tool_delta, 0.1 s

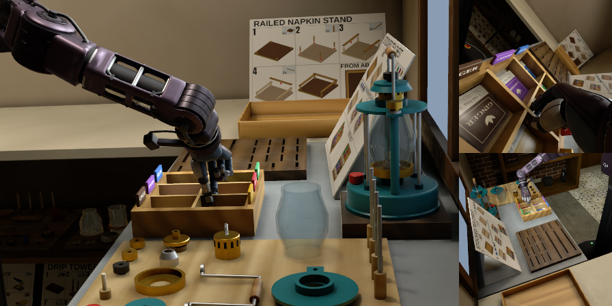R -58 397 1289, 9 100 -1, 11 0 99, 2, tips 13 31 105, 21 45 106, 6 46 105, -8 34 52, -17 34 47. Base. Camera 1263, -1 24 97, 100 6 0

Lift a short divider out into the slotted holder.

R499500493500500500498t501510496i498493498m500495498r500500499l500500500 B500500500
